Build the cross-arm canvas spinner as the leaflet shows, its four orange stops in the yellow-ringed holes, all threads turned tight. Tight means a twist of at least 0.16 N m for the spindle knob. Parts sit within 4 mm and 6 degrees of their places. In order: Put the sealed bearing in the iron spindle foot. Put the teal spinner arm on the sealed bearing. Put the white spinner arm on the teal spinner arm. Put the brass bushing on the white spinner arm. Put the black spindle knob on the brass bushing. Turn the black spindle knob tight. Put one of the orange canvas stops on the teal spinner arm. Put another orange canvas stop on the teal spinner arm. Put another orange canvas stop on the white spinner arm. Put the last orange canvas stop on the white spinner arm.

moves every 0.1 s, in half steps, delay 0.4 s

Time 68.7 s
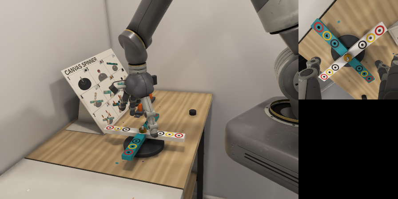C523 R486599442500600500455500589152t500408676i530623658m500590678r470622659e543460402

R547492549500456500500t500507500m500489500
R550496556500452500500t500506500m500489500
R554500560500450500500t500507500m500489500
R554504558500448500500t500508500m500489500
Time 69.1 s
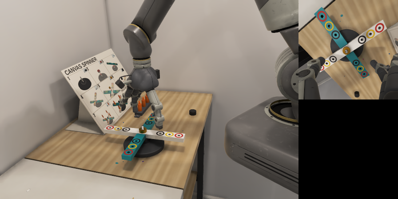C523 R491596448500600500442500581129t500422676i530622659m500574678r470624657e546458403

R554506558500446500500t500508500m500489500
R554508558500446498500t500509500m500488500
R556510561500448498500t500509500m500488500
R554512560500448500500t500509500m500488500e512508530
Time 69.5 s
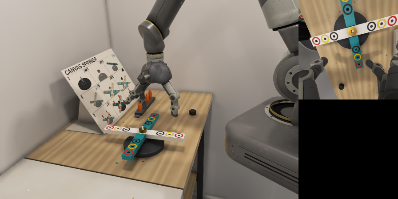C523 R502595460500600500416500554107t500429676i530622660m500560678r470625657e552457409

R554512560500448500500t500509500m500488500
R554514558502448500500t500509500m500489500
R554516558502448500500t500509500m500495500
R554520558500448500500t500511500m500496500
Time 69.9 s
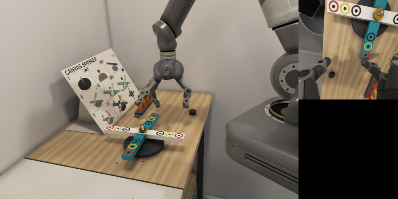C523 R515597473500600499401500516084t500439676i530622660m500546678r470625657e556458416

R554522560500450500500t500511500
R550526556502452500500t500512499
R547526551502454500500t500508499
R539530540500462500500t500503499i500502498m500494499r500499501
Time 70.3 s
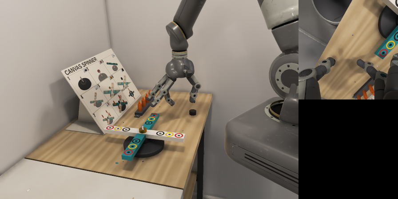C523 R526601486500600500403500475063t500449677i530622660m500535678r470625657e559461425

R528530530500472500500t500503500i500503497m500499500r500501500
R517526519502484500500i500503497m500497499r500500501
R507520509502494500500t500507499i500501499m500493498r500496504
R502510502t500501500i500503497m500501500r500499500
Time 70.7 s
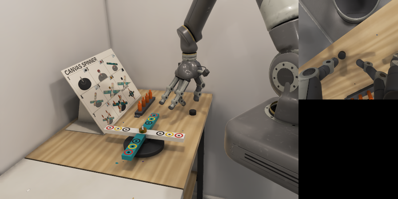C523 R537606498500600499418500443050t500460676i530622660m500533678r470625657e564465435

Rt500502500i500505496m500504501r500501499
hold
R500500498i500504496
R500502500i500501499
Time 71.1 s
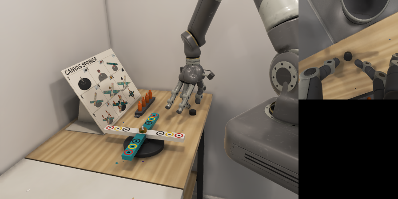C523 R540612502500600499425499434040t500464675i530620661m500527677r470623659e566469441

R500506500500498500500
R500512498
R503520496
R503528496
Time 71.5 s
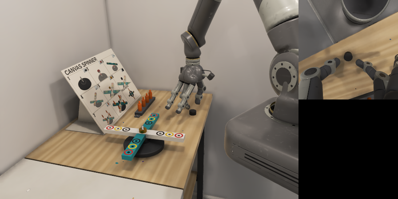C523 R540612502500600500425500434044t500465676i530625657m500532678r470625657e566469441

R500528498
R500524500
R500516500
R500510500
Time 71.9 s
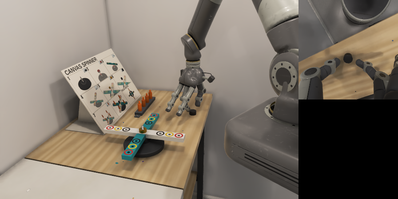C523 R541615501500600500425500434044t500465676i530625657m500532678r470625657e566470443

R500504500
hold
Rt500504500m500496500
Rm500495500
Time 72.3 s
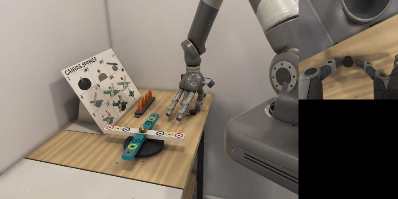C523 R541620501500600500425500434044t500465676i530625657m500532678r470625657e565472446

Rt500504500m500495500
Rt500504500m500495500
Rt500504500m500495500
Rt500504500m500495500
Rt500504500m500495500
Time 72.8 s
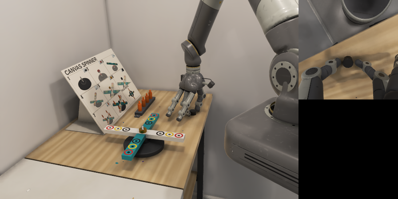C523 R541620501500600500425500434037t500468676i530625657m500529678r470625657e564473446

R500500500500500498500t500502499m500495498
Rt500509497i500495504m500484494r500494505
Rt500516494i500493506m500474489r500493506
Rt500519493i500493506m500473488r500493506
Rt500519493i500492506r500492506
